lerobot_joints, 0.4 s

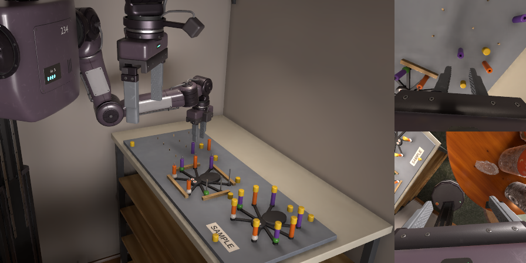R joints -24 146 43 102 -81 49 140, 454 -233 497, 0 0 -100, 0 -100 0, 110. L joints 6 12 33 90 31 -103 91, 389 516 97, 0 0 -100, 42 91 0, 34. Torso joints 842. Base. Camera 694 -865 745, -20 89 -40, 97 24 4
{"right_j1.pos": -23.8, "right_j2.pos": 146.3, "right_j3.pos": 43.1, "right_j4.pos": 101.9, "right_j5.pos": -80.6, "right_j6.pos": 49.0, "right_j7.pos": 139.5, "right_grip.pos": 100, "left_j1.pos": 5.8, "left_j2.pos": 11.6, "left_j3.pos": 32.5, "left_j4.pos": 90.1, "left_j5.pos": 30.9, "left_j6.pos": -103.2, "left_j7.pos": 91.3, "left_grip.pos": 31, "t1.pos": 841.7, "forward.pos": 0.0, "left.pos": 0.0, "turn_left.pos": 0.0}

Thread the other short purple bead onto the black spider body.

{"right_j1.pos": -23.8, "right_j2.pos": 146.4, "right_j3.pos": 43.1, "right_j4.pos": 101.9, "right_j5.pos": -80.6, "right_j6.pos": 49.0, "right_j7.pos": 139.5, "right_grip.pos": 100, "left_j1.pos": 11.3, "left_j2.pos": 17.1, "left_j3.pos": 44.6, "left_j4.pos": 77.5, "left_j5.pos": 26.7, "left_j6.pos": -98.3, "left_j7.pos": 81.9, "left_grip.pos": 31, "t1.pos": 841.7, "forward.pos": 0.0, "left.pos": 0.0, "turn_left.pos": 0.0}
